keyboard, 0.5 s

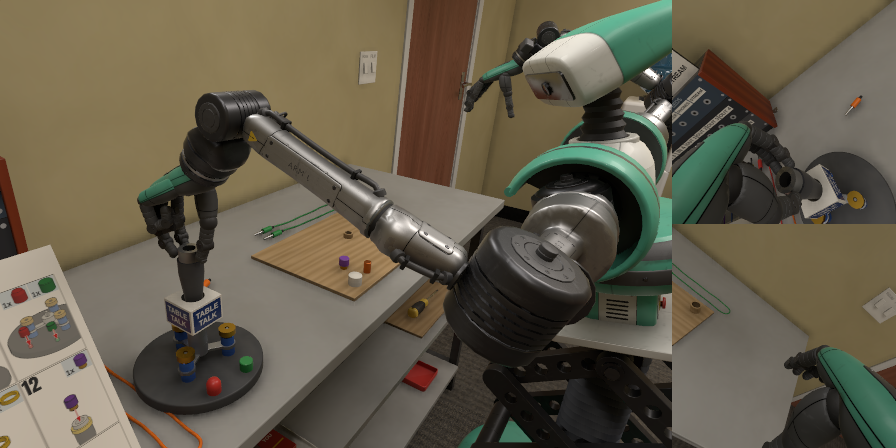R 422 195 1252, 0 100 0, -82 0 57, 96, tips 15 -12 123, 21 106 124, 4 106 125, -13 107 122, -28 104 102. L -187 289 557, -1 100 -2, 85 0 -53, 26, tips 14 -25 124, 23 -65 126, 4 -67 126, -10 -43 56, -22 -42 51. Base. Camera 496, 2 40 92, 100 -4 0

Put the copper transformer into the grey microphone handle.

L> d41 f4 w45 e6 z12 thumb 0 3 0 index 1 -9 0 middle 2 -5 -1 ring 0 2 6 little 1 2 5
